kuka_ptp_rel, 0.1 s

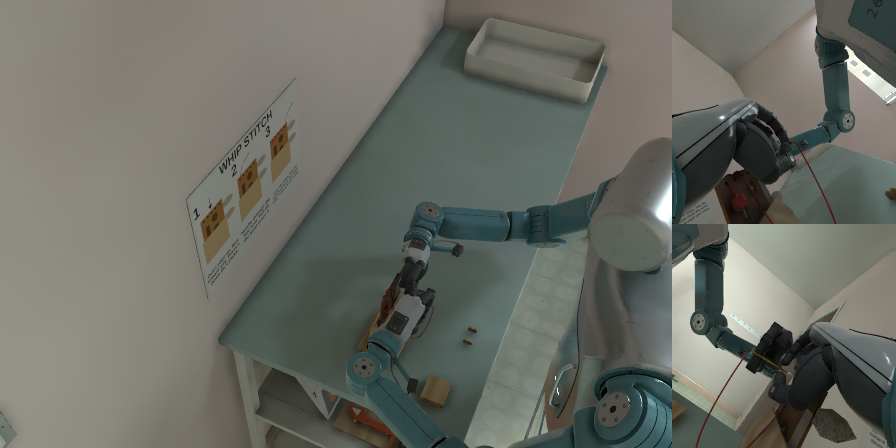R joints 30 28 -22 91 124 -66 -79, 458 -69 170, 2 85 -53, 6 53 85, 6, tips 17 31 107, 18 59 108, 7 44 65. L joints 43 9 -38 73 122 -75 -82, 417 -77 168, -30 -82 -50, 13 48 -87, 0, tips 18 -39 106, 21 -51 108, 6 -44 63. Torso joints 283. Base. Camera 351 828 1339, 19 -66 -72, -96 -27 0

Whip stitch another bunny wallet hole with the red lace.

R: GRIP(4.9)
R: SET_thumb({thumb_x 1.0, thumb_y 1.2, thumb_z -0.5})
